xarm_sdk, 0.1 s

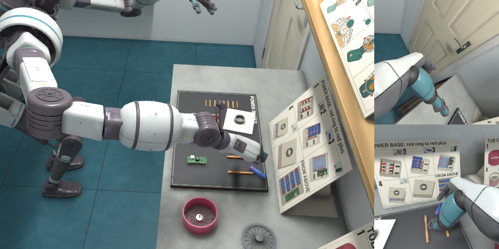R 860 -625 105, 31 43 -85, 81 -58 0, 49, tips 21 11 153, 22 105 155, 8 54 93. L 796 83 250, 55 -70 -46, -59 -72 37, 119, tips 21 14 152, 30 -130 154, 6 -130 154. Base. Camera 521 -1450 1131, 10 69 -72, 99 -10 4
right.set_servo_cartesian([860.3, -624.9, 104.7, -179.9, -31.6, 54.2])
right.set_gripper_position(347)
right.move_thumb(21.4, 10.8, 153.3)
right.move_index(21.6, 105.1, 154.7)
right.move_middle(8.4, 54.3, 92.6)
left.set_servo_cartesian([796.4, 82.9, 249.9, 141.2, -53.8, -6.6])
left.set_gripper_position(850)
left.move_thumb(21.4, 13.5, 151.9)
left.move_index(29.9, -129.6, 153.6)
left.move_middle(5.8, -130.1, 154.5)
base.move(0.0, 0.0, 0.0)

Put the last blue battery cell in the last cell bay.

right.set_servo_cartesian([877.2, -651.5, 89.8, -179.9, -37.4, 42.7])
right.move_thumb(21.5, 10.8, 153.3)
right.move_index(22.0, 105.5, 154.7)
right.move_middle(8.4, 54.3, 92.7)
left.set_servo_cartesian([796.5, 83.0, 249.8, 141.2, -53.8, -6.6])
base.move(0.1, 0.0, 0.0)
